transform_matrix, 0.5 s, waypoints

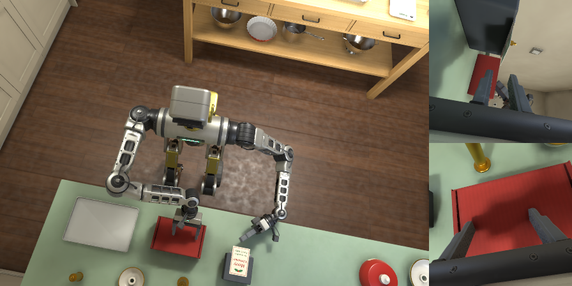R 473 36 97, 62 -3 -78, -5 -100 0, 90. L 455 292 76, 64 -77 0, 0 0 100, 26. Base. Camera 561 74 1428, -37 2 -93, -13 99 8
right matrix: 0.783 -0.050 0.621 0.473 -0.040 -0.999 -0.031 0.036 0.621 0.000 -0.784 0.097; gripper: 0.090
left matrix: 0.767 0.003 0.642 0.455 0.642 -0.002 -0.767 0.292 -0.001 1.000 -0.004 0.076; gripper: 0.026
base: 0.000 0.000 0.000

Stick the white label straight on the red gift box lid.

right matrix: 0.787 -0.050 0.615 0.473 -0.039 -0.999 -0.032 0.036 0.616 0.001 -0.788 0.095
left matrix: 0.766 0.005 0.643 0.474 0.643 -0.003 -0.766 0.291 -0.002 1.000 -0.005 0.076
